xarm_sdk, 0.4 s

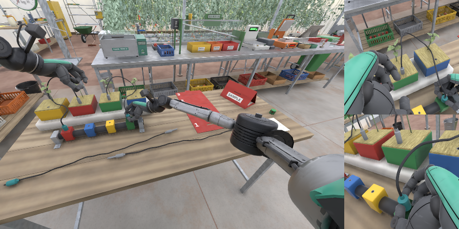R 628 47 930, -18 74 -64, 96 27 4, 3, tips 19 34 105, 19 60 107, 7 45 63, -10 43 56, -22 42 51. L 636 161 1113, -5 -50 -86, -99 10 0, 17, tips 17 -24 106, 17 -69 108, 6 -43 74, -10 -40 66, -21 -39 59. Base. Head -16 35. Camera 119 -24 1350, 74 -23 -64, -28 -96 2
right.set_servo_cartesian([627.7, 47.0, 930.1, 176.0, -49.8, 108.4])
right.set_gripper_position(28)
right.move_thumb(19.0, 34.1, 104.6)
right.move_index(18.7, 59.9, 106.8)
right.move_middle(6.5, 44.8, 62.9)
right.move_ring(-9.9, 43.1, 56.1)
right.move_little(-21.8, 41.6, 50.7)
left.set_servo_cartesian([636.4, 160.6, 1112.9, -179.7, -30.3, -95.9])
left.set_gripper_position(152)
left.move_thumb(17.1, -24.3, 106.5)
left.move_index(16.9, -69.5, 107.6)
left.move_middle(6.3, -43.5, 74.4)
left.move_ring(-9.8, -40.1, 66.2)
left.move_little(-21.1, -38.9, 59.5)
base.move(0.0, 0.0, 0.0)
head.move(-16.2, 35.1)

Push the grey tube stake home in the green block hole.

right.set_servo_cartesian([627.4, 44.9, 928.8, 176.9, -49.7, 107.8])
right.set_gripper_position(0)
right.move_thumb(18.8, 49.9, 95.7)
right.move_index(22.0, 41.1, 94.3)
right.move_middle(6.5, 44.8, 63.0)
right.move_ring(-10.2, 43.7, 55.4)
right.move_little(-21.4, 41.6, 50.7)
left.set_servo_cartesian([637.8, 160.3, 1111.9, -179.8, -30.3, -95.9])
left.move_thumb(16.8, -24.3, 106.3)
left.move_index(16.7, -69.2, 107.5)
left.move_middle(6.3, -43.7, 74.5)
left.move_ring(-9.9, -40.4, 65.5)
left.move_little(-20.8, -38.8, 59.5)
